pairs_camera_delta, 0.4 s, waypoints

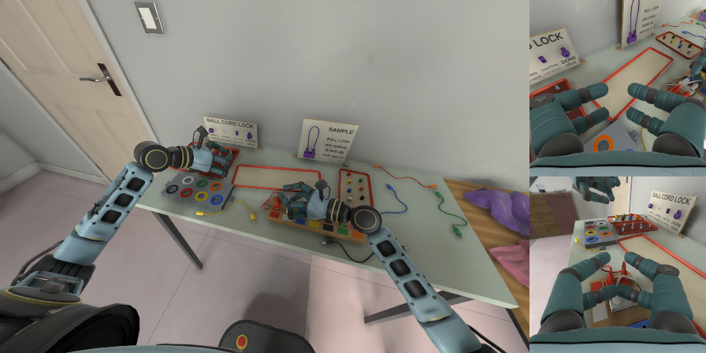R 64 60 548, -83 -19 53, 52 -60 60, 17, tips 18 -17 131, 19 17 131, -19 5 109, -19 -7 109. L -115 -60 581, 70 -5 72, 61 56 -56, 21, tips 19 18 109, 19 -18 109, -19 -19 109, -19 19 109. Base. Camera 513, 0 -70 -71

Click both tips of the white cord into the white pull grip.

R: position x=-3 y=+3 z=+1 grip=-1 thumb thumb_x=+0 thumb_y=+1 thumb_z=+0 index index_x=+0 index_y=+0 index_z=+0 middle middle_x=+0 middle_y=-9 middle_z=-7 ring ring_x=+0 ring_y=+9 ring_z=-7 | L: position x=+0 y=+0 z=+0 grip=-1 thumb thumb_x=+0 thumb_y=+0 thumb_z=+0 index index_x=+0 index_y=+0 index_z=+0 middle middle_x=+0 middle_y=+0 middle_z=+0 ring ring_x=+0 ring_y=+0 ring_z=+0 | base forward=+0 left=+0 turn_left=+0.0
